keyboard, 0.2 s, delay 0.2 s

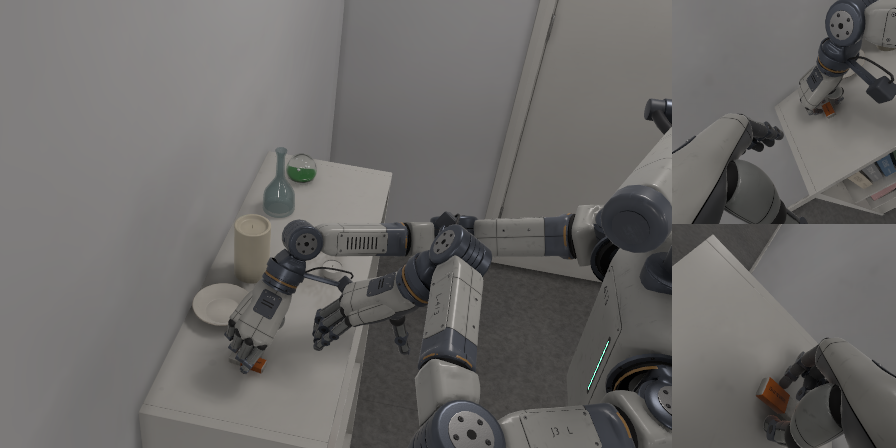R -61 972 886, -25 96 9, -34 0 -94, 19, tips 15 23 124, 16 71 125, 6 44 73, -10 40 65, -21 39 59. L 106 793 770, 0 100 0, 98 0 -19, 96, tips 15 12 123, 21 -106 124, 4 -106 125, -13 -107 122, -28 -104 102. Camera 987, 5 61 79, 100 -8 0

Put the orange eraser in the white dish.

R> a2 r19 w3 k1 e3 j1 x19 thumb 0 -3 1 index 0 2 1 middle 0 0 -1 ring 0 0 -1 little 0 1 -1
